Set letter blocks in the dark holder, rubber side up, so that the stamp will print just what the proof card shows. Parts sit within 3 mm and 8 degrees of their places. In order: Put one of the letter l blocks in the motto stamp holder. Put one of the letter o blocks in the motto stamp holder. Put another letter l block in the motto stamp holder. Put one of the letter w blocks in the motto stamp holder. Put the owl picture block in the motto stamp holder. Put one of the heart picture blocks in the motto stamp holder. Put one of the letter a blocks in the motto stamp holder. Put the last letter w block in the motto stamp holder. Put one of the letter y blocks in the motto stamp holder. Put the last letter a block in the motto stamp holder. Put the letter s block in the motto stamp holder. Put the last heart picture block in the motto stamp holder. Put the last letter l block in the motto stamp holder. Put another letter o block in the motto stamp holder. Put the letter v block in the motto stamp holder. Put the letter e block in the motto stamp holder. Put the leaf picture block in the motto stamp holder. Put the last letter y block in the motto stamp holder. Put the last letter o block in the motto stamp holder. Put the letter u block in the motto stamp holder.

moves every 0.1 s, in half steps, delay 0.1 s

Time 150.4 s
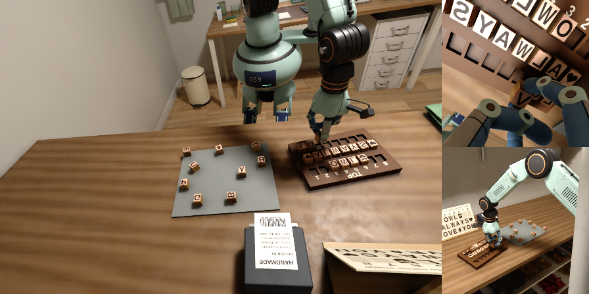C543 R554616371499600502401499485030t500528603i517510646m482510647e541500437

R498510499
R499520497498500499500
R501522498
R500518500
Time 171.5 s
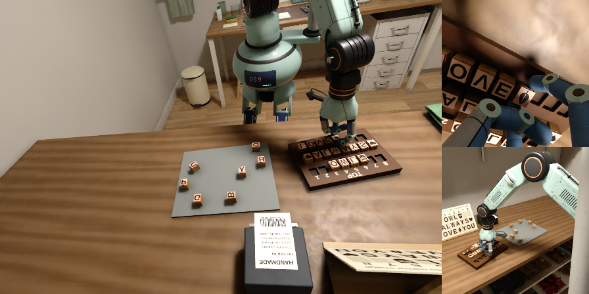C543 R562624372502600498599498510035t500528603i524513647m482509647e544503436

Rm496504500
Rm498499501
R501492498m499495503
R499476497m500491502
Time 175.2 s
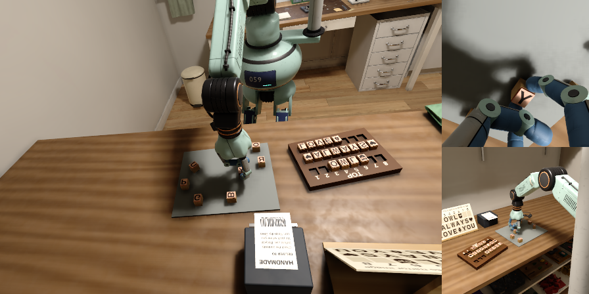C543 R490625354500600500600500503032t500528602i519511647m482510647e509521428

Ri494498499m504499500
Ri492497498m506498500
Ri490497497m507498499
Ri489497496m509498498
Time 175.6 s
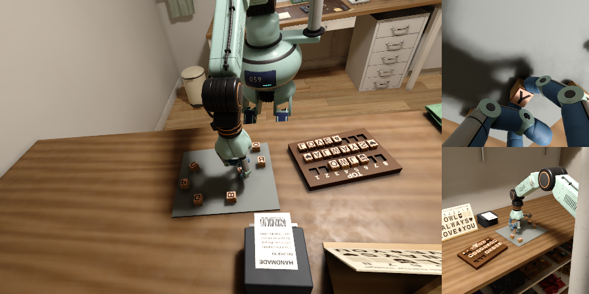C543 R490625354500600500600500503030t500528603i518509647m482509648e509521428

Ri489498495m510498496
Rm511499495
hold
hold
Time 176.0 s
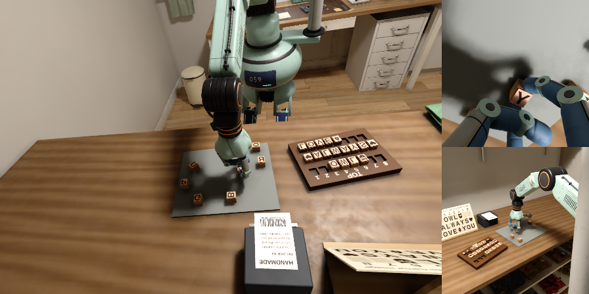C543 R490625354500600500600500503029t500528602i517509647m482509647e509521428

R500482500
R504464502500504500500
R523452506500530500500
R546452510502558501500
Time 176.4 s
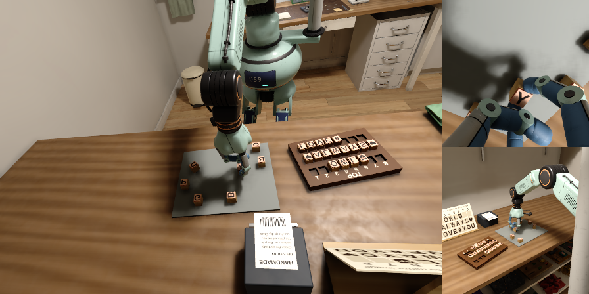C543 R491619355500600500600500494029t500528603i517509647m482509647e510516430

R568462516502576501500
R581478520502586501500
R587486521502590501500
R585490522502590501500
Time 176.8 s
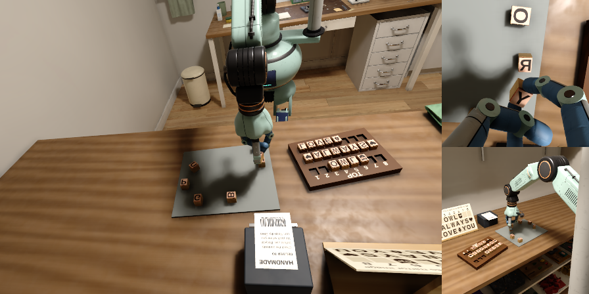C543 R508613358499600500578501437029t500528602i517509647m482509647e519507433

R587492523502590501500
R587494523502590501500
R587496521501590503500
R587496523501590503500
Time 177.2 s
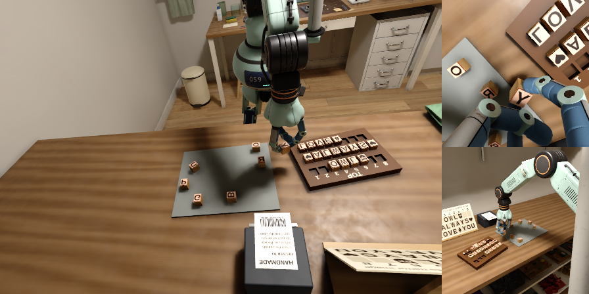C543 R528611363498600501520502402029t500528602i517509647m482509647e528502436

R589496522502592501500
R587498521502592501500
R587500523501592503500
R585500522500590504500
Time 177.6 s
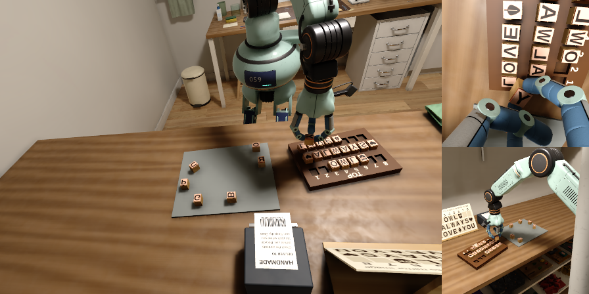C543 R545611367498600503460502408029t500528603i517509647m482509647e535500437

R587500523498590504500
R587504523499590502500
R581510520499586502500
R574516517499580502500
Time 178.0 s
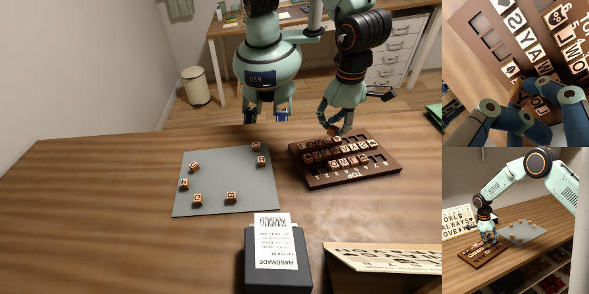C543 R566612372498600503408499461029t500528602i517509647m482509647e547500439

R548522511499556502500
R523522506500534500500
R508514502500514500500
R500506500500504500500
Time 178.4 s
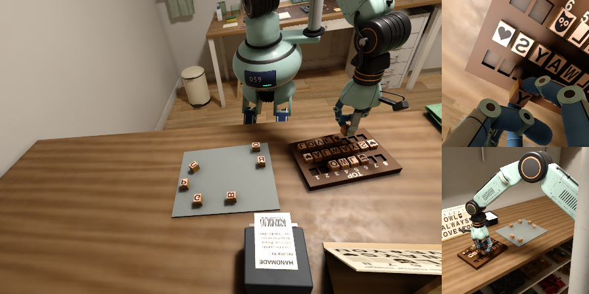C543 R573616374498600504401498489029t500528603i517509647m482509647e550502438

hold
hold
R500508496
R500518491
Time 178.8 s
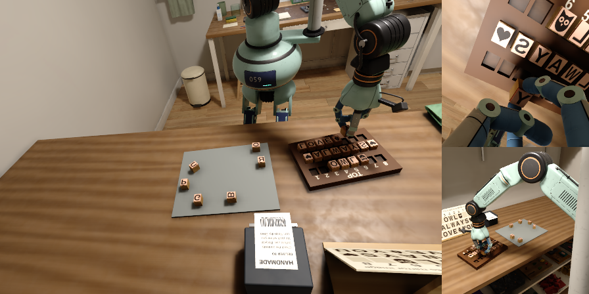C543 R573617374498600504401498490029t500528602i517509647m482509647e551503437

R501522494
R501520498499500502500
R500516500
R500514500
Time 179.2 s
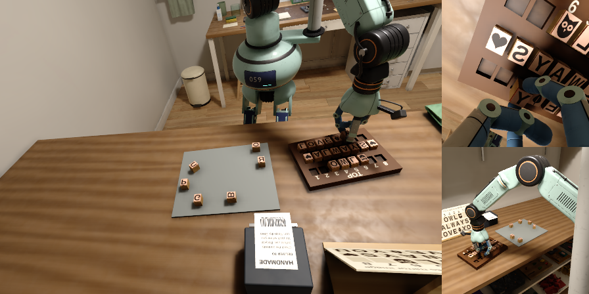C543 R573621373497600504401497490029t500528603i517509647m482509647e551506436

R500512500
R500510500
hold
R500502500
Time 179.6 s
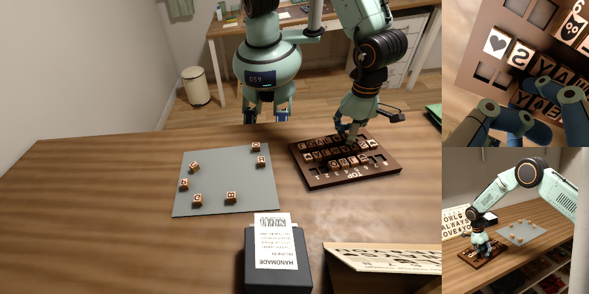C543 R573623373497600503401497490029t500528602i517509647m482509647e552507435

hold
hold
hold
Ri504502500m491505500
Ri507504500m491505499
